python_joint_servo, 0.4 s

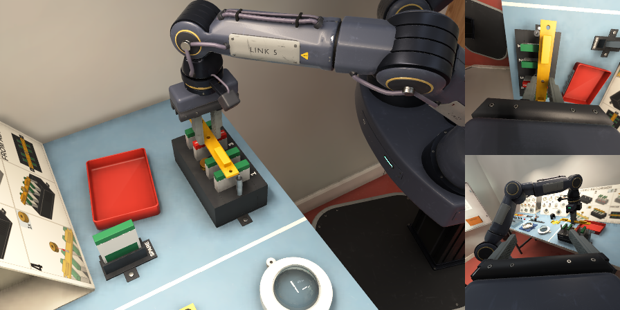R joints 18 -50 -10 139 57 79 91, 222 -141 1185, 55 82 -15, 81 -57 -13, 110. L joints -13 51 20 55 -34 86 -44, 582 52 1006, 0 0 -100, 97 24 0, 23. Torso joints 479. Camera 653 658 1603, -13 -67 -73, -97 22 -3
right.servo_j([0.320, -0.868, -0.174, 2.427, 0.990, 1.373, 1.591])
right.gripper.move(0.110)
left.servo_j([-0.222, 0.895, 0.354, 0.959, -0.588, 1.506, -0.765])
left.gripper.move(0.023)
torso.move(0.479)

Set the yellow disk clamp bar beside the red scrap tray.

left.servo_j([-0.135, 1.080, 0.338, 0.686, -0.629, 1.532, -1.059])
left.gripper.move(0.000)
